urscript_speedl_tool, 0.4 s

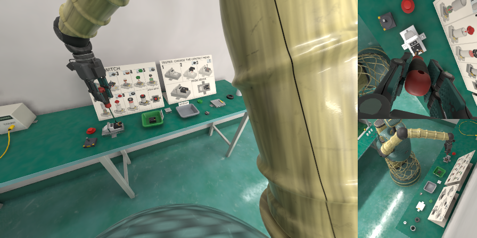R -341 273 475, 0 100 1, 39 -1 92, 31. Head -6 41. Camera 497, 0 66 75, 100 0 0

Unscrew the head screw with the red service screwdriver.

speedl(in_tool([0.001, -0.003, 0.015, 0.00, 0.00, 0.00]), a=5)
rq_move(255)
set_head([0.00, 0.00])
